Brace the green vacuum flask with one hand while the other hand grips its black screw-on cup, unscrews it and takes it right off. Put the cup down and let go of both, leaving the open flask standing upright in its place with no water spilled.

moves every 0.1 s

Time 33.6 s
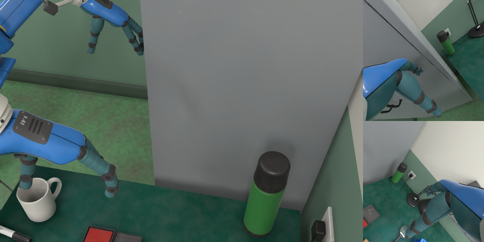C546 R460612327500600500600500497096t515488623i521606624m504606625e383614289 L462635441500600500400500503096t515512623i521394624m504394625e412617516

R499498501 L499499501
R499496501 L499496501
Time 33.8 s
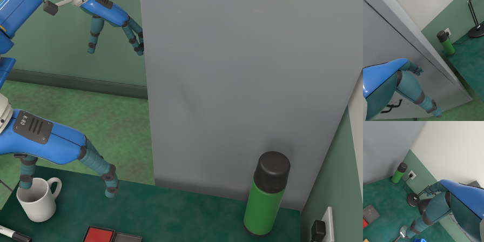C546 R460611327500600500600500497096t515488623i521606624m504606625e383614289 L462635441500600500400500503096t515512623i521394624m504394625e412617516

R499489501e501491500 L499490501e501491500
R498481500e500482500 L499481500e501482500
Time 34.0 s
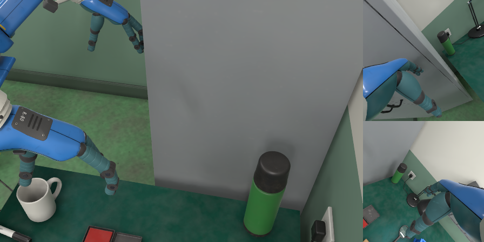C546 R460609327500600500600500497096t515488623i521606624m504606625e383613289 L462632441500600500400500503096t515512623i521394624m504394625e412616516

R498474500e501476501 L498474500e501476499
R498471500e503476502 L498470500e501476498
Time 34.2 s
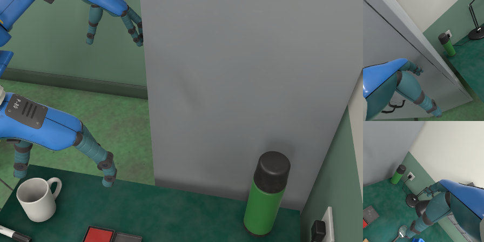C546 R460604327500600500600500497096t515488623i521606624m504606625e383608289 L462627441500600500400500503096t515512623i521394624m504394625e412611516

R499472501e503476502 L498472501e501477499
R499474501e501476501 L499475501e500477500
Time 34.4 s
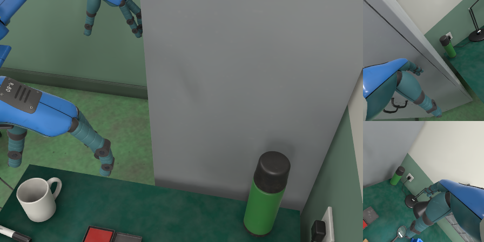C546 R460598327500600500600500497096t515488623i521606624m504606625e384603290 L462621441500600500400500503096t515512623i521394624m504394625e412606516

R499478501e500478500 L499478501e500478500
R498482501e499480498 L499482500e500480501
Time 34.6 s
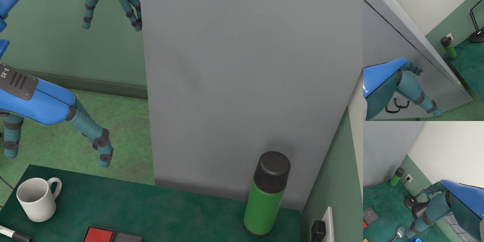C546 R460594327500600500600500497096t515488623i521606624m504606625e383598290 L462617441500600500400500503096t515512623i521394624m504394625e412601516

R498490501e498487498 L499490500e500488502
hold
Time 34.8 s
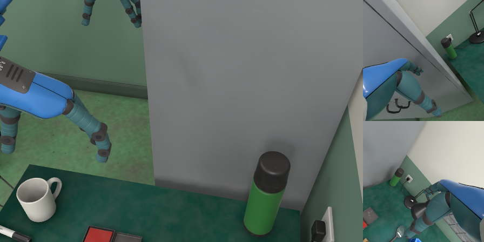C546 R460593327500600500600500497096t515488623i521606624m504606625e383595289 L462616441500600500400500503096t515512623i521394624m504394625e412598516

hold
L499499501
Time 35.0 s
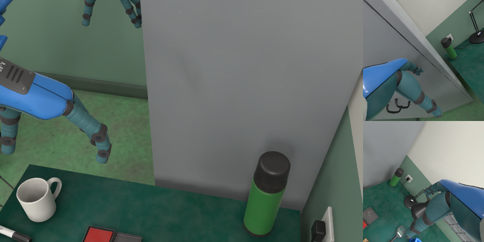C546 R460593327500600500600500497096t515488623i521606624m504606625e383595289 L462616441500600500400500503096t515512623i521394624m504394625e412598516

hold
hold
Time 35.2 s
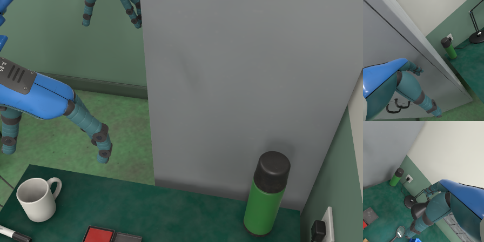C546 R460593327500600500600500497096t515488623i521606624m504606625e383595289 L462616441500600500400500503096t515512623i521394624m504394625e412598516

R510504507501504497500
R522511514503508494500
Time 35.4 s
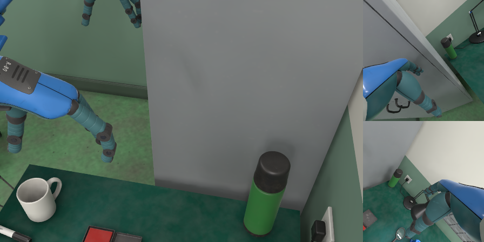C546 R463594329502600501600498493096t515488623i521606624m504606625e383595289 L462616441500600500400500503096t515512623i521394624m504394625e412598516

R533520519504511491500
R538525521505511490500
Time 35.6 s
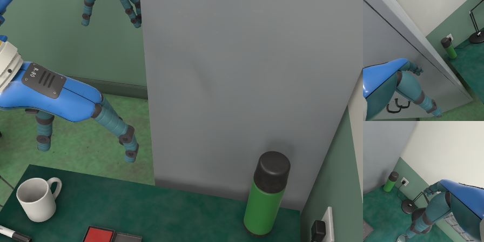C546 R470599332509600503599492485096t515488623i521606624m504606625e386596290 L462616441500600500400500503096t515512623i521394624m504394625e412598516

R538529521506510489500
R535531520506510489500
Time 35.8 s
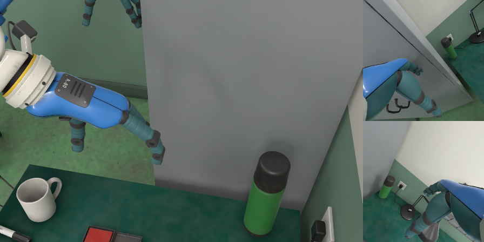C546 R479605336516598506596485478096t515488623i521606624m504606625e389598290 L462616441500600500400500503096t515512623i521394624m504394625e412598516

R533534519507509489500
R532537517507507490500
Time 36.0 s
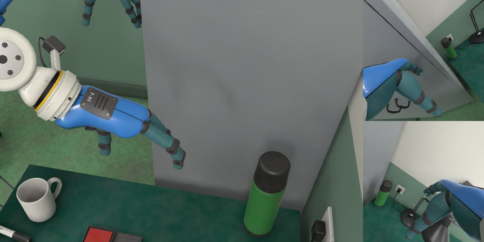C546 R486612340524597510594480471096t515488623i521606624m504606625e391600290 L462616441500600500400500503096t515512623i521394624m504394625e412598516

R531539516508505490500e512512500
R529541515509505490500
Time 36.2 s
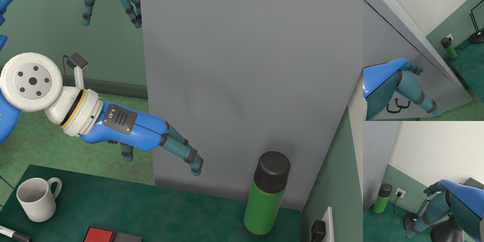C546 R493621343531594514591475467096t515488623i521606624m504606625e394602290 L462616441500600500400500503096t515512623i521394624m504394625e412598516

R526542515510504491500
R525543514510503491500
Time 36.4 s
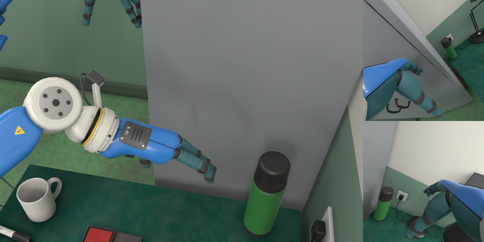C546 R499629346537591519588472462096t515488623i521606624m504606625e397606290 L462616441500600500400500503096t515512623i521394624m504394625e412598516

R524544514511502491500
R522546514512502492500
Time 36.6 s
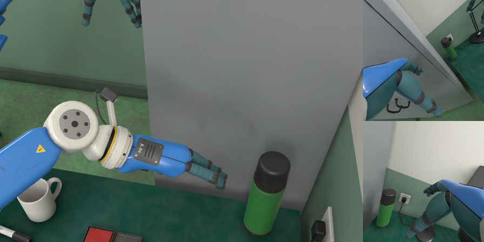C546 R504639349543587525586470459096t515488623i521606624m504606625e399610290 L462616441500600500400500503096t515512623i521394624m504394625e412598516

R521547513514502492500e514526501
R521548512515502492500e514528502
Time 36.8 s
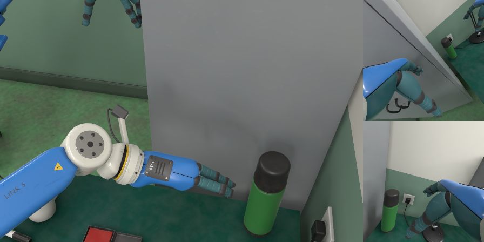C546 R509648352548581533584469455096t515488623i521606624m504606625e402615290 L462616441500600500400500503096t515512623i521394624m504394625e412598516

R521547511516501492500
R522548511518501493500
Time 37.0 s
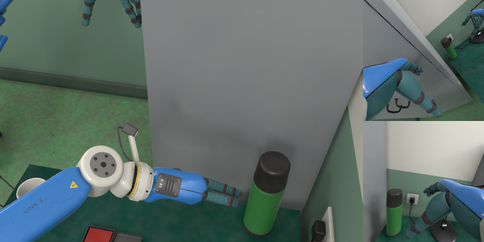C546 R514658355552575542582470451096t515488623i521606624m504606625e405622291 L462616441500600500400500503096t515512623i521394624m504394625e412598516

R523548510520502493500
R524548509521503493500
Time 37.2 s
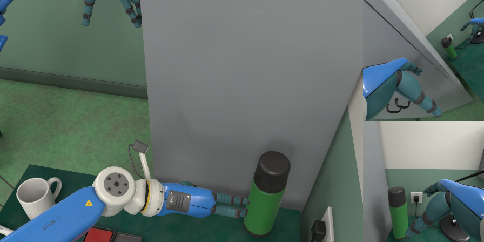C546 R519668357556566551580474446096t515488623i521606624m504606625e408631292 L462616441500600500400500503096t515512623i521394624m504394625e412598516

R524547508522503494500
R525547507523503495500e510560517
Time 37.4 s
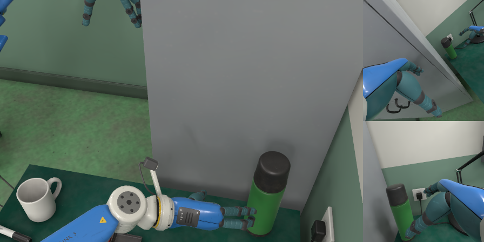C546 R524677359559555559578480441096t515488623i521606624m504606625e411643294 L462616441500600500400500503096t515512623i521394624m504394625e412598516

R526546505523503496500
R525545505523503498500e504568529
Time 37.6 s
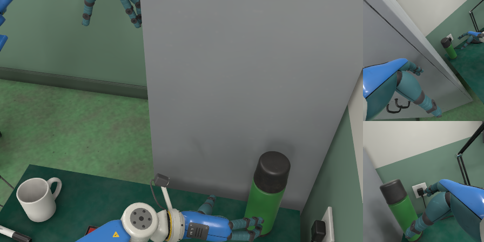C546 R530687360561543566577488437096t515488623i521606624m504606625e412655298 L462616441500600500400500503096t515512623i521394624m504394625e412598516

R520538503520503499500e500562530
R515529502515503500500e499548528
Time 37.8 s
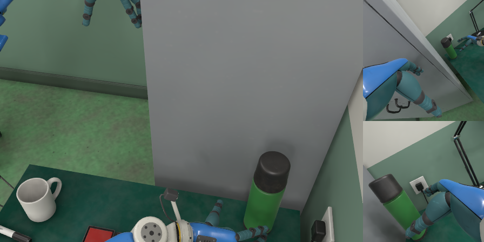C546 R534694361562534570575497434096t515488623i521606624m504606625e413668303 L462616441500600500400500503096t515512623i521394624m504394625e412598516

R508514500508502500500
hold
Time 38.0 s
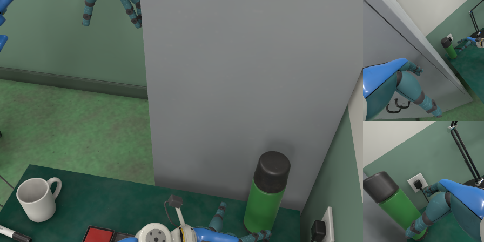C546 R536697361563531571575500434096t515488623i521606624m504606625e412674307 L462616441500600500400500503096t515512623i521394624m504394625e412598516

hold
hold
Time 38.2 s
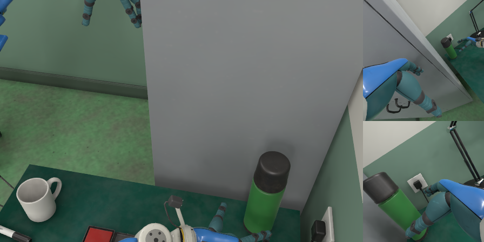C546 R535697361563531571575500434096t515488623i521606624m504606625e412674307 L462616441500600500400500503096t515512623i521394624m504394625e412598516

R499498501
hold
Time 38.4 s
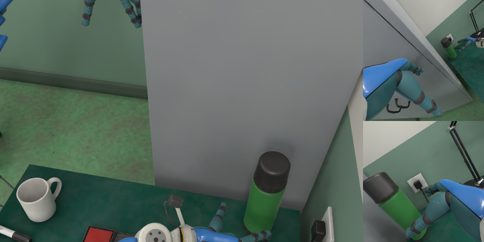C546 R535697361563531571575500434096t515488623i521606624m504606625e412674307 L462616441500600500400500503096t515512623i521394624m504394625e412598516

hold
R498496501
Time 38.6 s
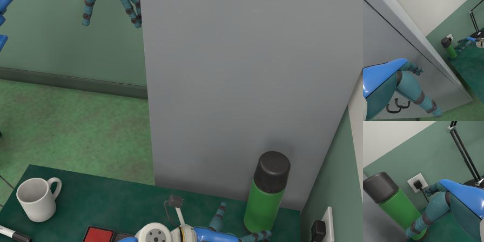C546 R536697361563531571575500433096t515488623i521606624m504606625e412674308 L462616441500600500400500503096t515512623i521394624m504394625e412598516

hold
hold
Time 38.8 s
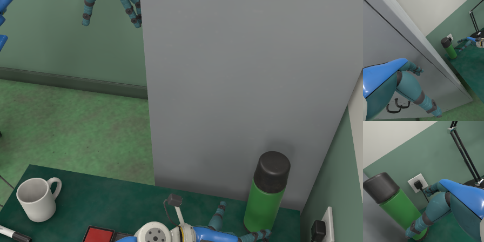C546 R535696361563531571575500433096t515488623i521606624m504606625e412674307 L462616441500600500400500503096t515512623i521394624m504394625e412598516

hold
R506499509t500505501i500495501m500495500
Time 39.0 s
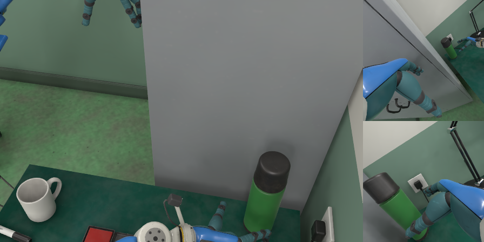C546 R535696361563531571575500433096t515488623i521606624m504606625e412674307 L462616441500600500400500503096t515512623i521394624m504394625e412598516

R514499519
R521499528i500493501m500495500
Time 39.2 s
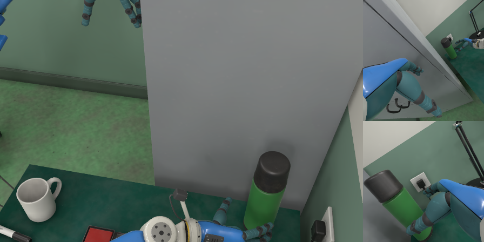C546 R539696366563531571575500434094t515492624i521601625m504602625e415674311 L462616441500600500400500503096t515512623i521394624m504394625e412598516

R525499530t500506500i500494500m500495500
R526498532t500506500i500495500m500495500
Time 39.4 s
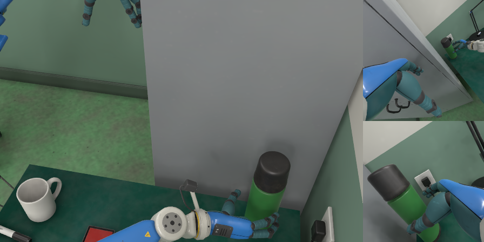C546 R545697372563531571575500434087t515496624i521596626m504599625e420674318 L462616441500600500400500503096t515512623i521394624m504394625e412598516

R525498531500501500500t500506500i500496500m500495500
R520498525t500506500i500495500m500495500
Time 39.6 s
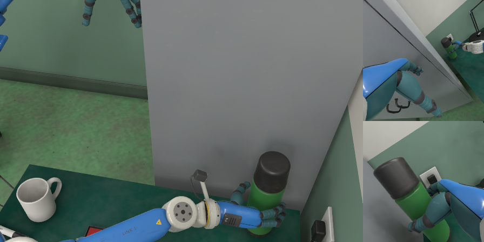C546 R550697378563531571575500433081t515499624i521594625m504596625e424673326 L462616441500600500400500503096t515512623i521394624m504394625e412598516

R514498518t500506500m500495500
R507498509t500506500i500496500m500495500
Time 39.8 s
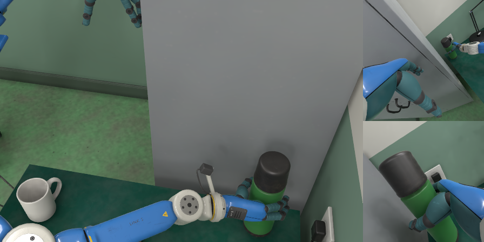C546 R553697381564531571574500433074t515503624i521591625m504593625e427673333 L462616441500600500400500503096t515512623i521394624m504394625e412598516

Rt500506500i500495500m500495500
Rt500506500i501500500m500495500
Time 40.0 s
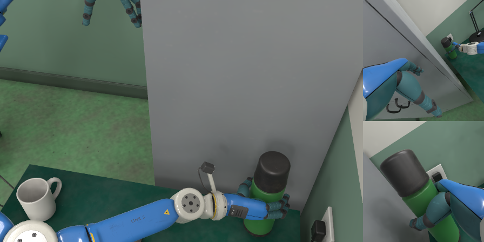C546 R553696382564531571574500433068t515506624i521589625m504590625e428672334 L462616441500600500400500503096t515512623i521394624m504394625e412598516

Rt500505500i500501500m500495500
Rt500505500m500495500
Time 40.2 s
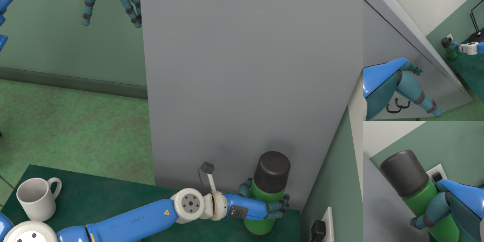C546 R553697382564531571574500433065t515509624i521590625m504587625e428672334 L462616441500600500400500503096t515512623i521394624m504394625e412598516

Rt500505500m500495500
Rt500504500m499500500
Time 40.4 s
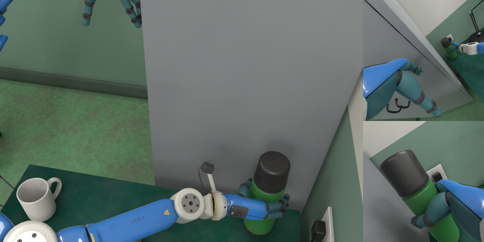C546 R553697382564531571574500433061t515512624i521590625m504586625e428672334 L462616441500600500400500503096t515512623i521394624m504394625e412598516

Rt500504500m500501500
Rt500509499i500493500m500496499
R499498499t502529494i500479499m500488498
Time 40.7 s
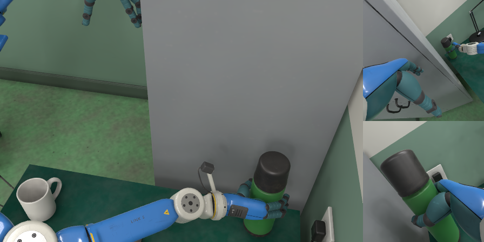C546 R553696382564531571574500433058t515515624i521588625m504586625e428672334 L462616441500600500400500503096t515512623i521394624m504394625e412598516

Rt504545485i499467496m500480496
R498498498t505549481i499467494m500479495
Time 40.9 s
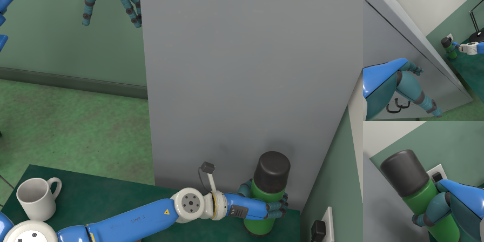C546 R554696382564531571574500433052t516516624i521583625m504584625e428672334 L462616441500600500400500503096t515512623i521394624m504394625e412598516

Rt505551479i499468493m501477494
R498498498
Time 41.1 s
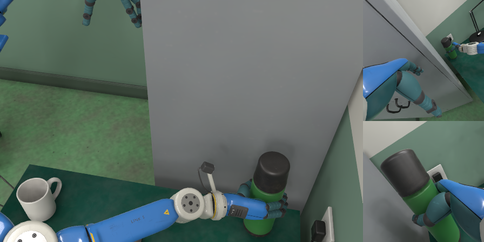C546 R553696382564531571574500433051t516517624i521582624m504584625e428673334 L462616441500600500400500503096t515512623i521394624m504394625e412598516

Ri500470494
R498496498 L497499496500502500500
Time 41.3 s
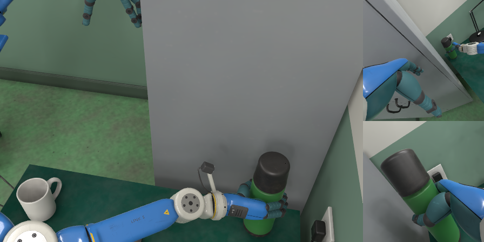C546 R553696382564531571574500433051t516517623i521582624m505584625e428673334 L462616441500600500400500504096t515512623i521394624m504394625e412598516

R498493498e502493496 L494500491500505500500
R496490499 L489502483500510500500
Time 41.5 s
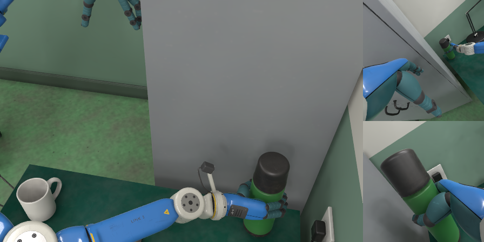C546 R553696381564531570574500433051t515517623i521582624m505584625e428672333 L461617439499600500400499508096t515512623i521394624m504394625e412598516

R492487500500499499500 L484503475500516499500
R483487502500497499500 L481505470500519499500
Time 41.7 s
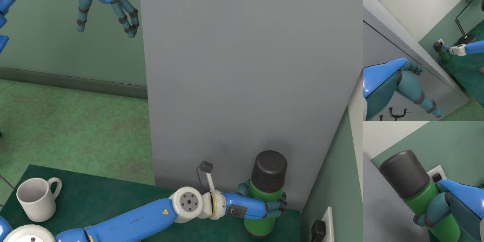C546 R552695381563530571575500433051t513517623i522582624m505584625e427672331 L458618434500600500402500520096t515512623i521394624m504394625e413598515

R474490503499496500500 L481508469500521500500
R463492504499495500500 L483510469500521500500
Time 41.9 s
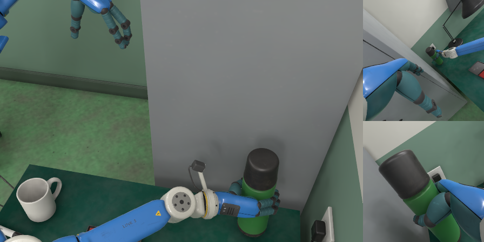C546 R546694382561531573576500435051t513517623i522582624m505584625e425672327 L455620428500600500406500534096t515512623i521394624m504394625e415599514

R454494506500493500500e480505464 L485512470500521500500
R448495506500492500500e477504463 L487513472500520500500
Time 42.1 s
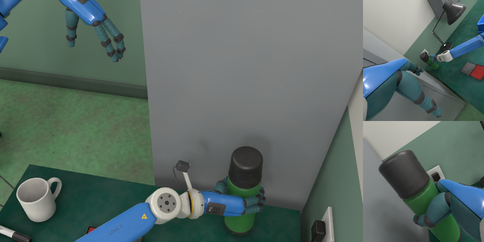C546 R537694384558531575579500439051t513517623i522582624m505584625e420674319 L453623422500600501412500547096t515512623i521394624m504394625e418601512

R445495507500492500500t509550479i499471495e477503466 L489514473499520500500
R444495507500492500500e476503468 L490516474499521500500
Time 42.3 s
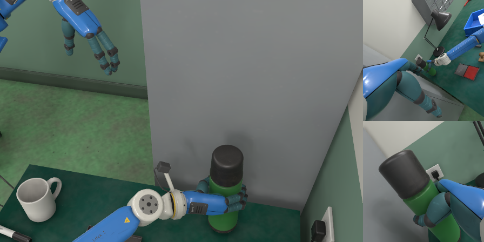C546 R526694385554530578582500443051t513517623i522582624m505584625e415675312 L451626416500600500420500560096t515512623i521394624m504394625e421603510

R445495507499491500500e476502471 L491517475500521500500
R446496507499491500500e476501474 L492517477500520500500
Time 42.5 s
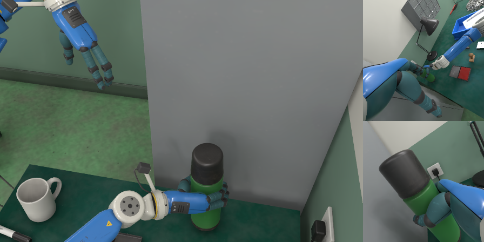C546 R515694387550531581585500448051t513517623i522582624m505584625e410677306 L449630411500600501429499571096t515512623i521394624m504394625e423606508

R447495507500492500500e477499476 L493517478500520500500
R446496507500492500500t510550479e477498477 L494518479499521500500
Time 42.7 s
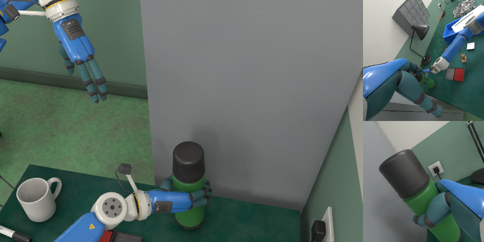C546 R504693388546531584588500452051t513517623i522582624m505584625e404677301 L448634407500600501440499580096t515512623i521394624m504394625e426609506

R446496507500491499500e477497479 L496517480499520500500
R445496508499491499500e476497480 L497517482499520500500
